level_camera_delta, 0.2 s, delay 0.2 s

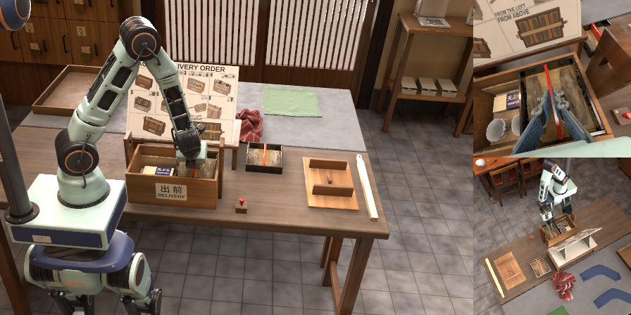R -100 998 1362, 4 78 62, 100 0 -7, 7. Base. Camera 1931, 3 58 82, 100 -5 0

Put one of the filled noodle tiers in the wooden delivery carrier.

R500508500500500500493
